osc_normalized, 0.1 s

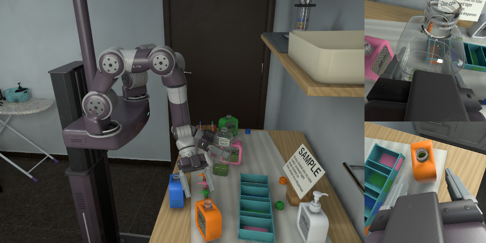R 431 -287 141, 36 -61 -71, -86 -50 0, 80. L 514 -2 149, 91 -3 -41, -4 -100 0, 72. Base. Camera 518 -1069 742, -16 90 -40, 99 17 -3

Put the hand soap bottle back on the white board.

[0.000, 0.000, 0.000, 0.000, 0.000, 0.000, -0.70, 0.000, 0.001, -0.035, 0.000, 0.000, 0.000, -0.35, 0.000, 0.000, 0.000]
